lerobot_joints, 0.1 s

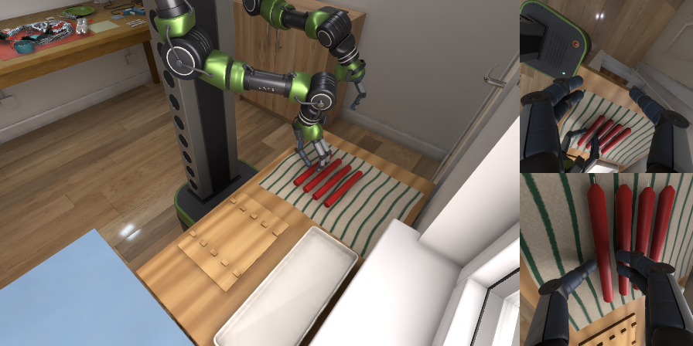R joints -33 3 82 10 -100 34, 435 -7 30, 38 -1 -93, 93 -2 38, 27, tips 0 -23 146, 12 22 147, -12 22 146. L joints -10 -24 119 -25 -64 -139, 369 215 112, 0 0 -100, 89 45 0, 66, tips 0 42 145, 12 -40 146, -12 -40 146. Torso joints 718. Base. Camera 733 -570 626, -47 51 -72, 72 69 2
{"right_j1.pos": -32.7, "right_j2.pos": 3.3, "right_j3.pos": 82.4, "right_j4.pos": 9.8, "right_j5.pos": -100.3, "right_j6.pos": 34.3, "right_grip.pos": 22, "right_thumb_x.pos": 0.0, "right_thumb_y.pos": -22.7, "right_thumb_z.pos": 145.6, "right_index_x.pos": 11.5, "right_index_y.pos": 21.7, "right_index_z.pos": 146.7, "right_middle_x.pos": -11.5, "right_middle_y.pos": 21.7, "right_middle_z.pos": 146.4, "left_j1.pos": -9.6, "left_j2.pos": -23.6, "left_j3.pos": 119.1, "left_j4.pos": -25.1, "left_j5.pos": -63.9, "left_j6.pos": -139.0, "left_grip.pos": 52, "left_thumb_x.pos": 0.0, "left_thumb_y.pos": 42.2, "left_thumb_z.pos": 145.3, "left_index_x.pos": 11.5, "left_index_y.pos": -40.5, "left_index_z.pos": 146.4, "left_middle_x.pos": -11.5, "left_middle_y.pos": -40.5, "left_middle_z.pos": 146.4, "t1.pos": 717.5, "forward.pos": 0.0, "left.pos": 0.0, "turn_left.pos": 0.0}

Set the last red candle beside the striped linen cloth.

{"right_j1.pos": -33.1, "right_j2.pos": 2.1, "right_j3.pos": 83.9, "right_j4.pos": 7.6, "right_j5.pos": -96.8, "right_j6.pos": 34.3, "right_grip.pos": 21, "right_thumb_x.pos": 0.0, "right_thumb_y.pos": -22.2, "right_thumb_z.pos": 145.7, "right_index_x.pos": 11.5, "right_index_y.pos": 21.4, "right_index_z.pos": 146.6, "right_middle_x.pos": -11.5, "right_middle_y.pos": 21.4, "right_middle_z.pos": 146.3, "left_j1.pos": -9.6, "left_j2.pos": -23.4, "left_j3.pos": 118.9, "left_j4.pos": -25.1, "left_j5.pos": -64.0, "left_j6.pos": -139.1, "left_grip.pos": 53, "left_thumb_x.pos": 0.0, "left_thumb_y.pos": 42.6, "left_thumb_z.pos": 145.2, "left_index_x.pos": 11.5, "left_index_y.pos": -41.0, "left_index_z.pos": 146.2, "left_middle_x.pos": -11.5, "left_middle_y.pos": -41.0, "left_middle_z.pos": 146.2, "t1.pos": 717.5, "forward.pos": 0.0, "left.pos": 0.0, "turn_left.pos": 0.0}
